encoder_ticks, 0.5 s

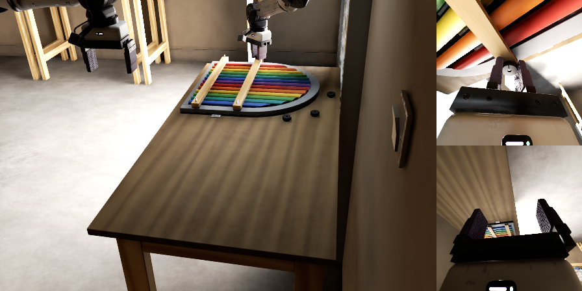R joints 65 7 -85 93 65 -92 84, 442 74 298, 0 0 -100, 0 -100 0, 94. L joints -25 43 -120 86 -46 -69 -79, -344 300 56, 0 0 -100, -65 -76 0, 25. Torso joints 619. Base. Camera 1387 595 669, -83 -23 -50, -24 97 -6
2788,2125,1077,3101,2790,996,3006,94,1763,2533,680,3025,1521,1268,1144,25,619,0,0,2048

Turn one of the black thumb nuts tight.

2787,2125,1076,3100,2790,997,3005,94,1806,2512,609,3028,1550,1238,497,15,619,0,0,2048
